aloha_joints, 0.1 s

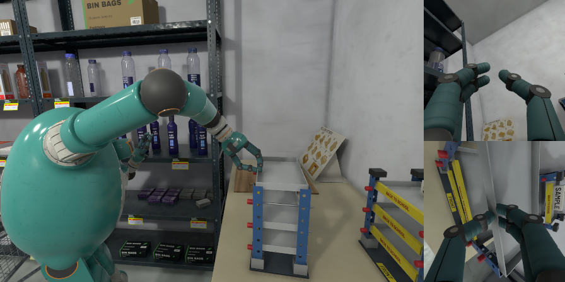R joints 114 76 -103 115 62 -70 109, 556 -306 277, 60 -27 -75, 56 -52 64, 0, tips 0 -7 144, 12 8 147, -12 7 147. L joints -19 29 -9 128 17 54 72, 286 248 320, 50 -25 83, -5 -96 -27, 13, tips 0 15 145, 12 -15 146, -12 -15 146. Torso joints 479. Base. Camera 132 -947 539, 37 90 -21, 92 -39 -3
[-0.336, 0.514, -0.163, 2.228, 0.298, 0.939, 1.248, 0.10, 0.000, 0.015, 0.145, 0.012, -0.015, 0.146, -0.012, -0.015, 0.146, 1.983, 1.325, -1.805, 2.005, 1.089, -1.226, 1.907, 0.00, 0.000, -0.007, 0.144, 0.012, 0.008, 0.147, -0.012, 0.007, 0.147, 0.479, 0.000, 0.000, 0.000]

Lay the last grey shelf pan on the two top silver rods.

[-0.338, 0.514, -0.166, 2.222, 0.298, 0.941, 1.249, 0.10, 0.000, 0.015, 0.145, 0.012, -0.015, 0.146, -0.012, -0.015, 0.146, 1.974, 1.312, -1.833, 2.011, 1.057, -1.212, 1.941, 0.00, 0.000, 0.010, 0.136, 0.012, -0.018, 0.130, -0.012, -0.018, 0.131, 0.480, 0.000, 0.000, 0.000]
